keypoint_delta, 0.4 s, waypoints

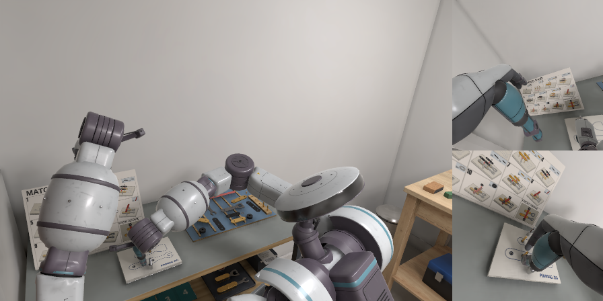R -282 833 882, -2 99 10, -24 -10 97, 4, tips 21 40 153, 24 76 155, 9 53 84. L -367 435 793, -11 97 23, 71 24 -67, 119, tips 22 14 152, 30 -130 154, 6 -130 154. Base. Camera 884, 1 40 92, 100 -3 0

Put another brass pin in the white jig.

R510461509502501496499500504t500500500i500500500m500501506 B500500500
